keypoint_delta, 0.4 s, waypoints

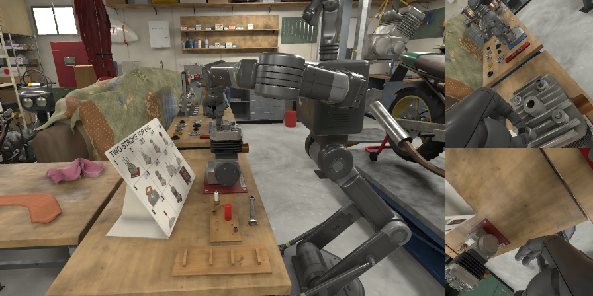R -13 235 1340, 24 0 -97, -2 100 -1, 66, tips 15 6 124, 24 87 125, 6 88 126, -10 40 66, -21 39 59. L -20 247 964, -1 100 0, 12 0 -99, 0, tips 16 -38 124, 16 -56 126, 6 -45 63, -11 -43 56, -21 -42 51. Base. Camera 499, -1 33 94, 100 2 0

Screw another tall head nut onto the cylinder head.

R500500500500495501500504501t499499500m500500500r500500499l500500500 L500501499484499507517500495t501489496i502514494m500500500r500500500l500501501 B500500500
